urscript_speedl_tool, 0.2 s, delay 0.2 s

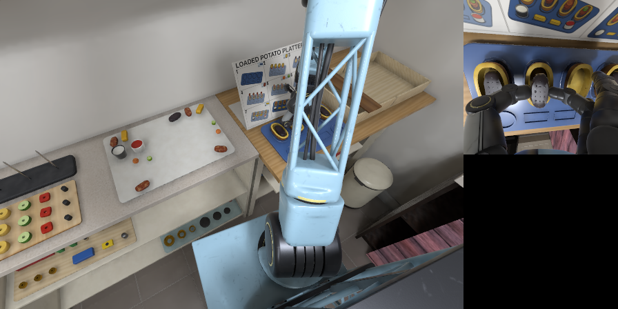R 292 713 683, 10 99 10, 87 -14 47, 27, tips 0 -28 157, 30 103 172, 0 23 160, -30 102 172. Camera 762, 0 82 57, 100 0 0

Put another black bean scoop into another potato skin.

speedl(in_tool([0.000, 0.000, 0.000, 0.00, 0.00, 0.00]), a=5)
rq_move(205)
set_thumb([0.000, -0.005, 0.001])
set_index([0.000, 0.000, 0.000])
set_middle([0.000, 0.000, 0.000])
set_ring([0.000, 0.000, 0.000])
